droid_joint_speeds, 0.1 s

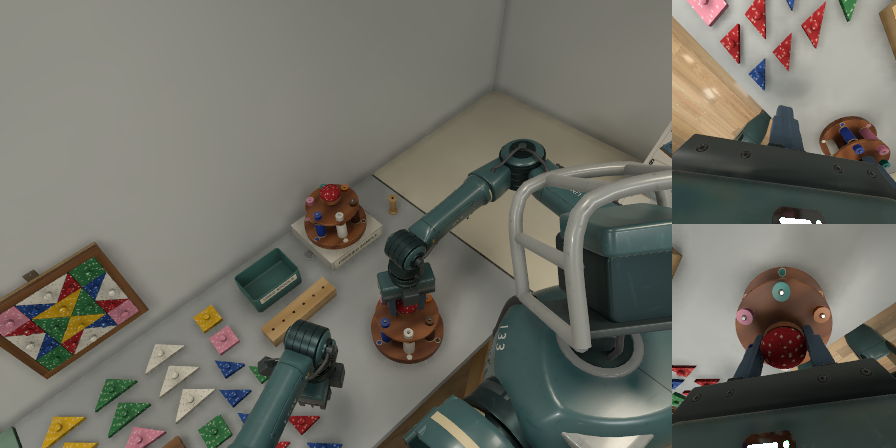R joints 85 17 -95 105 -95 85 -62, 378 1 113, -1 0 -100, -49 -87 0, 51. L joints 105 70 -108 133 -89 84 -79, 330 262 161, 0 1 -100, 63 -78 -1, 0. Torso joints 379. Base. Camera -31 387 1089, 55 -33 -77, -63 -77 -12

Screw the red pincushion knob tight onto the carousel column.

[-0.07, 0.01, 0.05, 0.01, -0.06, 0.04, 1.76, 0.59, 0.00, 0.00, 0.00, 0.00, 0.00, 0.00, 0.00, 1.00, 0.000, 0.000, 0.000, 0.00]
